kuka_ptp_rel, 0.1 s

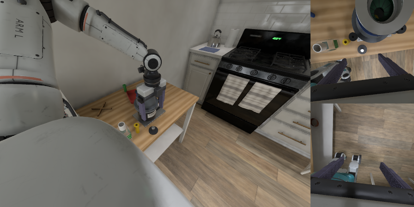R joints 139 52 -103 122 -52 97 -111, 312 -203 355, 0 0 -100, 0 -100 0, 128. L joints -28 133 13 119 117 -56 126, 384 330 177, 0 0 -100, 100 0 0, 112. Torso joints 370. Base. Head 45 42. Camera 129 59 565, 53 52 -67, 71 -71 0

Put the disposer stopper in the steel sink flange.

L: PTP_REL {A1 -0.65, A2 0.09, A3 -0.09, A4 0.03, A5 -0.44, A6 0.62, A7 0.27}
L: GRIP(72.3)
